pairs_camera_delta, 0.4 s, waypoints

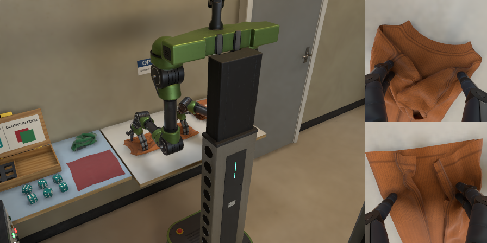R -13 52 2157, 1 86 51, 52 43 -74, 117, tips 0 -67 144, 12 66 145, -12 67 145. L -283 142 2013, 1 86 51, -69 -37 63, 126, tips 0 72 145, 12 -71 146, -12 -71 146. Base. Camera 1981, -1 -85 -52

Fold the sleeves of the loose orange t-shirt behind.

R: position x=+1 y=+4 z=+0 rotation rx=-0.2 ry=+0.1 rz=-0.1 grip=+4 thumb thumb_x=+0 thumb_y=-1 thumb_z=+1 index index_x=+0 index_y=+2 index_z=+1 middle middle_x=+0 middle_y=+0 middle_z=+1 | L: position x=-2 y=+2 z=+3 rotation rx=-0.1 ry=+0.0 rz=-0.1 grip=-1 thumb thumb_x=+0 thumb_y=+3 thumb_z=+0 index index_x=+0 index_y=-4 index_z=+0 middle middle_x=+0 middle_y=-2 middle_z=+0 | base forward=+0 left=+0 turn_left=+0.0
